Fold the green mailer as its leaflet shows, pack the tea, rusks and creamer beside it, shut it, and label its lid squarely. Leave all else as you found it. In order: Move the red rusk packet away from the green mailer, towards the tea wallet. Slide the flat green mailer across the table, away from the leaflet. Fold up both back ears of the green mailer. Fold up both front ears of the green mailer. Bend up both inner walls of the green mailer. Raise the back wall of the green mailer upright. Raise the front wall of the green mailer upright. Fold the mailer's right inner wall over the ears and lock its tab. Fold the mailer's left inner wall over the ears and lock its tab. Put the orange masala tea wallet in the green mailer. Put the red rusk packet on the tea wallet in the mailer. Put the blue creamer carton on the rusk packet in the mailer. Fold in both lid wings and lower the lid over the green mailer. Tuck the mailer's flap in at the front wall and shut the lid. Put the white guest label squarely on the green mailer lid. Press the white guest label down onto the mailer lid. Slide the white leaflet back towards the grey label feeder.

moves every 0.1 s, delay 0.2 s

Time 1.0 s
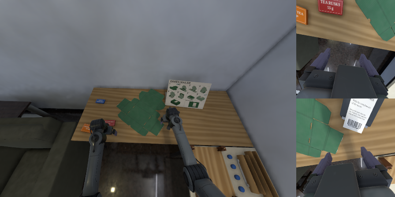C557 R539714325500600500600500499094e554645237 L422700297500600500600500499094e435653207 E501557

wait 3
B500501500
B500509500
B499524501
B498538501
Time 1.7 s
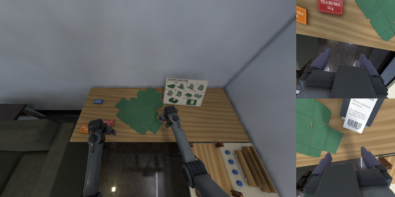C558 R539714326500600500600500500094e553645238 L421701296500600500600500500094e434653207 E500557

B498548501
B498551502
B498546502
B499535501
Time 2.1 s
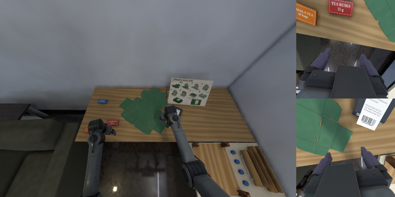C558 R538714326500600500600500500094e551645238 L421700296500600500600500500094e432653207 E500557

B499520500
hold
hold
hold
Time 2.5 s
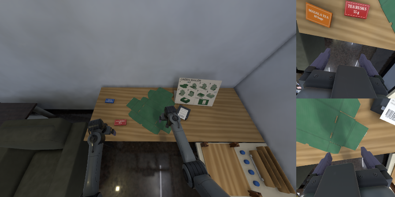C558 R538714326500600500600500500094e555645238 L421700296500600500600500499094e435653207 E500557

hold
hold
hold
hold
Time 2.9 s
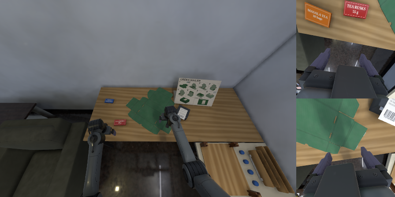C558 R538714326500600500600500500094e554645238 L421700296500600500600500500094e435653207 E500557

R499500501
R497498505502500500500
R494494512505499499500
R489491521508497498500
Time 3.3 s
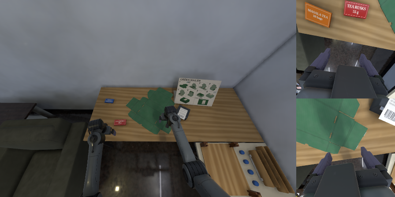C558 R538714326500600500600500500094e554645238 L421700296500600500600500500094e435653207 E500557

R483487530511496498500e504493514
R476482536514496499500e506491517
R471478539516494500500e505490519
R464476539517493501500e505488520
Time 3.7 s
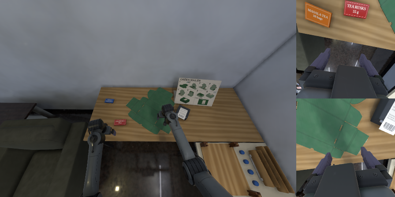C558 R532709337502599515600497504094e556642244 L421700296500600500600500500094e435653207 E500557

R459475538518492503500e506485522
R457475534517490505500e508483524
R455478527515489507500e508481525
R457483518512488508500e509479525
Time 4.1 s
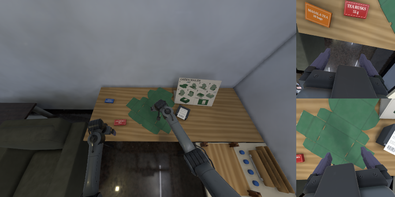C558 R515698354497592540599497514094e558635254 L421700296500600500600500500094e435653207 E500557

R463488509507487508500e510477525
R473495501502488508500e510475524
R484502494497490507500e511473523
R499508488492492505500e512472522
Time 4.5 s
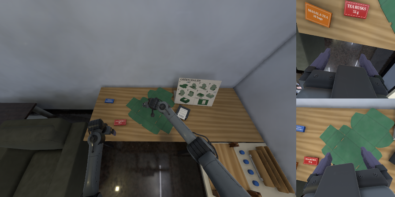C558 R498691361479583551595504532094e562625265 L421700296500600500600500499094e435653207 E500557

R514511485488495503500e512472520
R529512485485499501500e512471518
R540510485483503499500e511471516
R548507485482506498500e510472514
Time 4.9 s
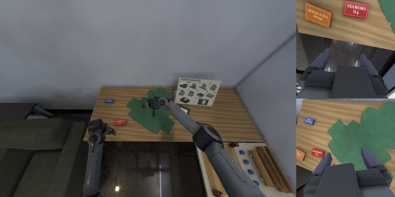C558 R499695356469587537591515540094e567612274 L421700296500600500600500499094e435653207 E500557

R553503487482509496500e508474511
R554499488484511495500e509476511
R551495489486512495500e509478509
R546492491487512495500e506482506
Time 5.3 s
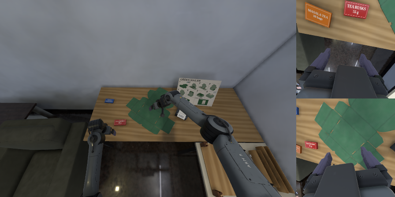C558 R521698350476596517595520524094e572601279 L421701296500600500600500499094e435653207 E500557

R538492493490511496500e504485506
R529493495492509496500e501488503
R521494496495506497500e501492504
R511497497497503498500
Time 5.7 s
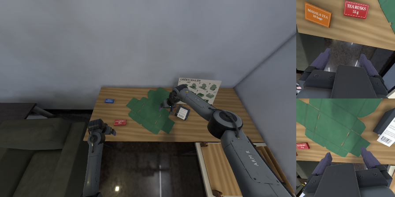C558 R540695346484599503599516504094e575595281 L421701296500600500600500500094e435653207 E500557

hold
hold
hold
hold
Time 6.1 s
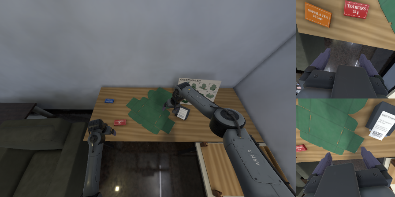C558 R544693345486599500599514499094e575594282 L421701296500600500600500500094e435653207 E500557

hold
L501499503501501500500
L503497509502502501500
L506494516504503503500
L510491524506505504500
L514488531508507504500
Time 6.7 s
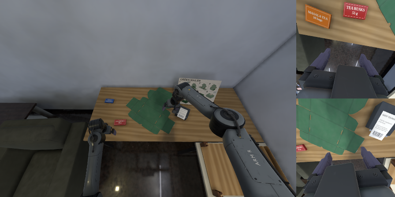C558 R544693345486599500599514499094e575594282 L422700299499600502600501498094e434653208 E500557

L518484537510509505500
L523481541511511506500
L529479544513512506500
L534477546515514506500
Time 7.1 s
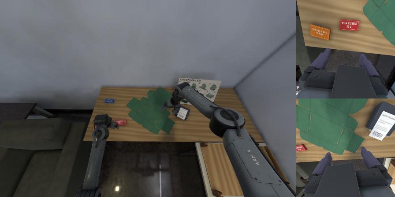C558 R544693345486599500599514499094e575594282 L429694313492598516599510486094e429652216 E500557

L539476544515516506500e488493526
L544476541515517505500e485490528
L547478536515519504500e484488529
L549483529513520504500e483486529
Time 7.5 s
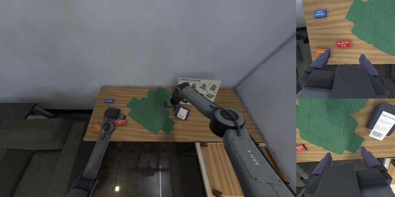C558 R544693345486599500599514499094e575593282 L445683333489591539592525468094e423648228 E500557

L549490520511521504500e482483529
L545497511509522504500e480480528
L537506503506522504500e479478527
R500500500 L528516495502521504500e479477526
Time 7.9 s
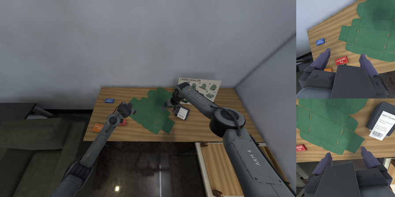C558 R544693345486599500599514499094e575593282 L467677344498582558576539448094e415640242 E500557

L517523489498520504500e480474525
L506528485494519505500e481472525
L498530484492518506500e483470525
L491528484491518506500e487469525
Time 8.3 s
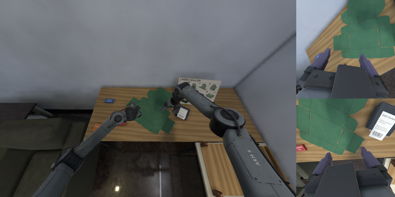C558 R544693345486599500599514499094e575593282 L477685342510581558554544428094e405628253 E500557

L486523486489518506500e490467525
L480517490488517506500e494466525
L476512493488515506500e497465523
L472506496489513506500e499466521
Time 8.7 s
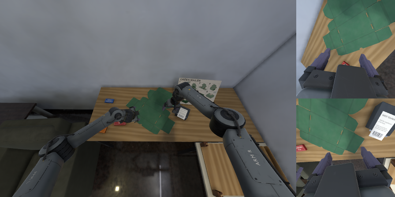C558 R544693345486599500599514499094e575593282 L472696335516590542527537411094e401614264 E500557

L468501498489511506500e499467519
L464497499489508506500e500468517
L462493501490506506500e500469514
L461489502491504506500e500471511
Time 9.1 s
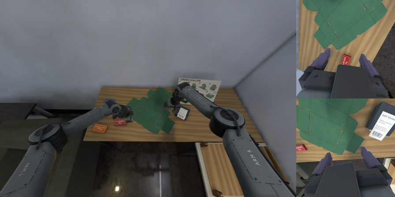C558 R544693345486599500599514499094e575593282 L459698334513596523507522403094e400599272 E500557

L461487501491502505500e500473509
L464486502492500504500e500476507
L467486502494499504500e499478505
L471486501495499504500e500482505
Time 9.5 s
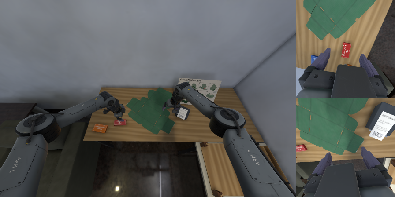C558 R544693345486599500599514499094e575593282 L442693334506599509501509400094e399587276 E500557

L476487501496499503500e500486504
L482490501497499502500e499489501
L487493501498499501500e500492502
L493496500498499501500
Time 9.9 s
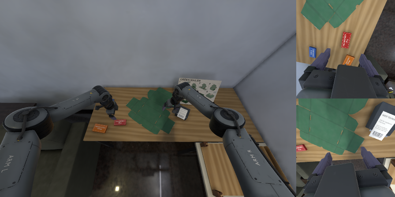C558 R544693345486599500599514499094e575593282 L430687335501600502502502400094e399580277 E500557

hold
hold
hold
hold
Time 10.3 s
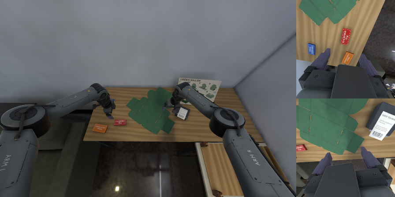C558 R544693345486599500599514499094e575593282 L427686335500600500503500400094e399579278 E500557

R500503500e501503500 L500503500e499503500
R500509500e501509500 L500509500e499509500
R500515500e501514500 L500514500e499515500
R500519500e500519500 L500519500e499519500
R500523500e499524499 L500524500e500523500
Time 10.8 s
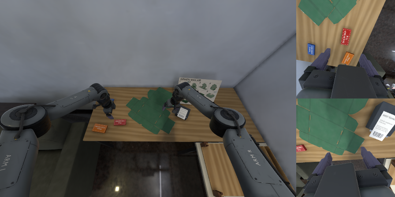C558 R544693345486599500599514499094e575594282 L427686335500600500503500400094e399580278 E500557

R500528499e497526499 L500528500e501526500
R500528500e496525499 L500528500e501526500
R499523500e499523500 L500523500e500523500
R500520500e501521500 L500521500e499521500
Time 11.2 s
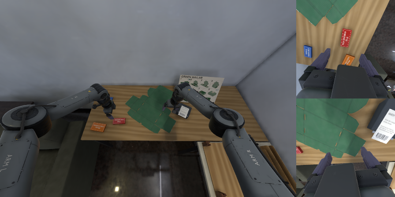C558 R544695345486599500599514499094e574595282 L427687335500600500503500400094e400581278 E500557

R500520500e501520500 L500520500e499520500
R500522500e499522500 L500522500e500521500
R500522500e499522500 L500522500e500521500
R500520500e501520500 L500520500e499521500
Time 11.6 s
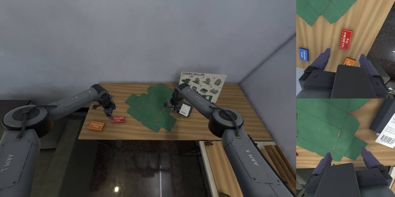C558 R544695345486599500599514499094e574596282 L427687335500600500503500400094e400581278 E500557

R500520500e501520500 L501520500e499521500
R500521500e500521500 L500520500e499520500
R500521500e500521500 L500521500e500520500
R500521500e500521500 L500521500e500521500
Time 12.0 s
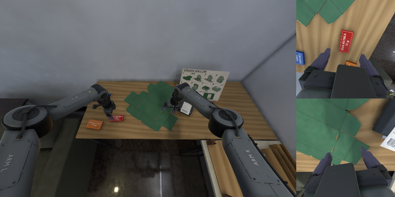C558 R544695345486599500599514499094e574595282 L427687335500600500503500400094e400581278 E500557

R500519500e502520500 L500519500e499520499
R500514500e505517500 L500515500e497517499
R500508501e504511500 L500508500e499510498
Re500502500
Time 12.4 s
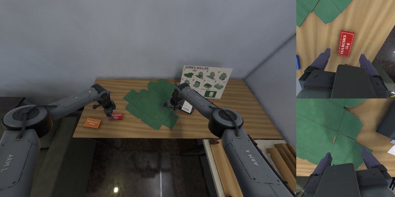C558 R544694345486599500599514499094e575595282 L427687335500600500503500400094e399581278 E500557

hold
hold
hold
R500501499
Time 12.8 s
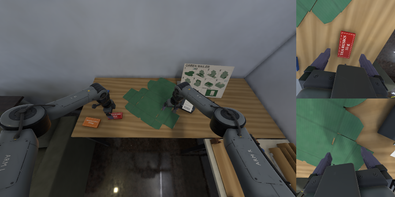C558 R544693345486599500599514499094e575593282 L427685335500600500503500400094e399579278 E500557

L500505500500500500497
L500519500
L501530499
L502532499501499500500
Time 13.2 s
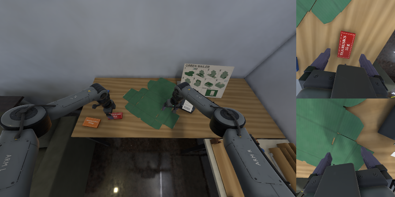C558 R544693345486599500599514499094e575593282 L427687335500600500503500400094e400581278 E500557

L501529500
L500525500500500500497
L500519500
L500510500500500500497
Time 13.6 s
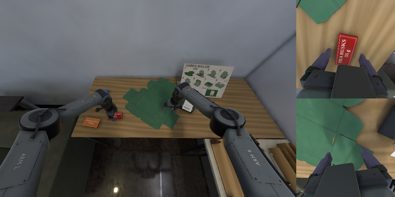C558 R544693345486599500599514499094e575593282 L427701335500600500504500400088e406590278 E500557

hold
hold
L500500501501500500497
hold
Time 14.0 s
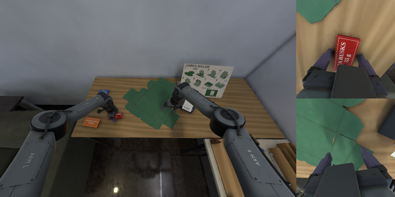C558 R544693345486599500599514499094e575593282 L427705335500600500504500400085e407592278 E500557

L500500500500500500497
hold
L500500500500500500497
hold
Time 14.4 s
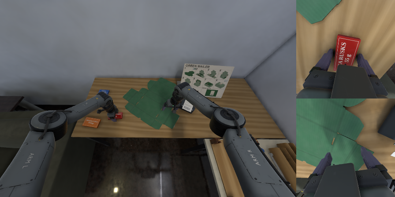C558 R544693345486599500599514499094e575593282 L427705335500600500504500400079e407592278 E500557

L500500500500500500497
hold
L500500500500500500497
hold
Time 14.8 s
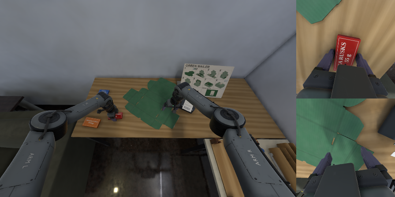C558 R544693345486599500599514499094e575593282 L427705335500600500504500400073e407592278 E500557

L500500500500500500497
hold
L500500500500500500497
hold
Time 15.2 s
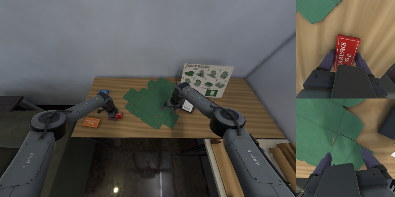C558 R544693345486599500599514499094e575593282 L427705335500600500504500400067e407592278 E500557

L500500500500500500497
hold
L500500500500500500497
hold
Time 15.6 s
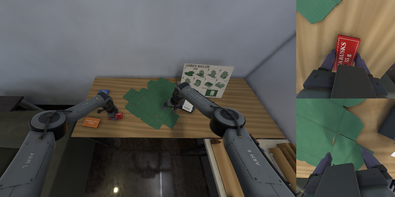C558 R544693345486599500599514499094e575593282 L427705335500600500504500400061e407592278 E500557

L500500500500500500497
hold
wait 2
L495487502
L488476504
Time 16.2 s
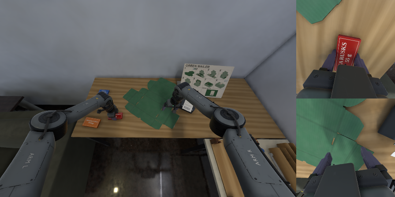C558 R544693345486599500599514499094e575593282 L427705335500600500504500400057e407591278 E500557

L475478509
L466488512
L462497513
L461502514
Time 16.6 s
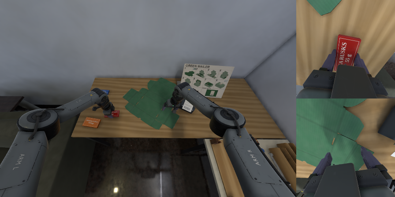C558 R544693345486599500599514499094e575593282 L417697339500600500504500400057e402587278 E500557

L467507512
L476512509
L487517505
L494520502500501500516e524521501
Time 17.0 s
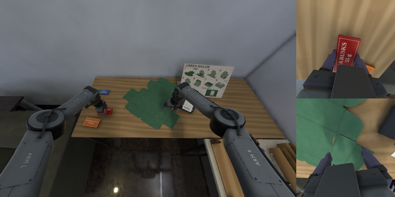C558 R544693345486599500599514499094e575593282 L403699344500600500504500400057e408592279 E500557

L498513501
hold
hold
hold
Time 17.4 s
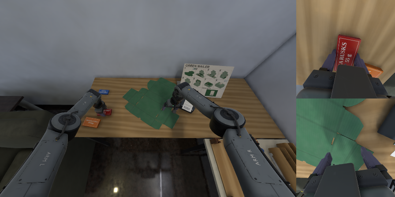C558 R544693345486599500599514499094e575593282 L401705344500600500503500400057e415598279 E500557

hold
hold
hold
L503483501500498500495
L508466501500496499488
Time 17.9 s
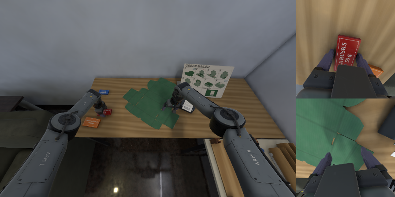C558 R544693345486599500599514499094e575593282 L401705344500600500503500400073e415598279 E500557

L513466504501493498500
L521478503502490497487
L530490503502486496500
L534497504501484495493
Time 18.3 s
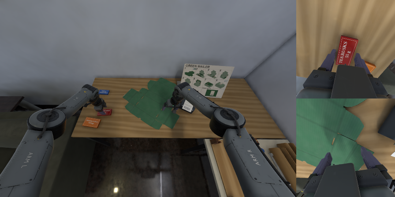C558 R544693345486599500599514499094e575593282 L406693345502600502512502401055e404587278 E500557

L536500506502483495500
L536501506502483495493
L535501505502483495500
L536500505503482495493
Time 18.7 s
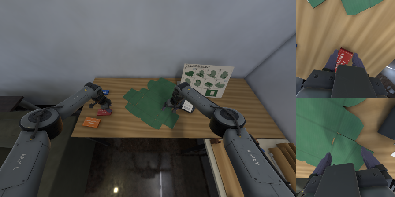C558 R544693345486599500599514499094e575593282 L421692347508599506536503407041e404589278 E500557

L536501506503482495500
L535501506502483495494e507505501
L536501505502483495500e508505502
L536500506503483495493
